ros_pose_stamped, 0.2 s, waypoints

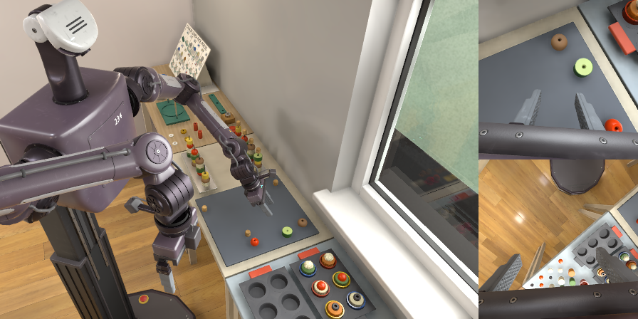R 389 -213 478, 0 0 -100, 0 100 0, 110. L 477 342 91, 49 7 -87, 14 -99 0, 49. Base. Camera 636 -639 1166, -21 73 -65, 96 27 0
right_pose: {position: {x: 0.3893, y: -0.2127, z: 0.4779}, orientation: {x: 0.000, y: -1.000, z: 0.001, w: 0.000}}
right_gripper: {position: 0.1100}
left_pose: {position: {x: 0.4768, y: 0.3422, z: 0.0913}, orientation: {x: -0.964, y: -0.068, z: -0.257, w: 0.018}}
left_gripper: {position: 0.0493}
base: {forward: 0.0000, left: 0.0000, turn_left: 0.000}

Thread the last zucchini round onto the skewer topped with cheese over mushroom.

right_pose: {position: {x: 0.3894, y: -0.2127, z: 0.4778}, orientation: {x: 0.000, y: -1.000, z: 0.000, w: 0.000}}
left_pose: {position: {x: 0.5221, y: 0.3182, z: 0.0809}, orientation: {x: -0.965, y: -0.032, z: -0.259, w: 0.008}}
base: {forward: 0.0000, left: -0.0001, turn_left: 0.000}
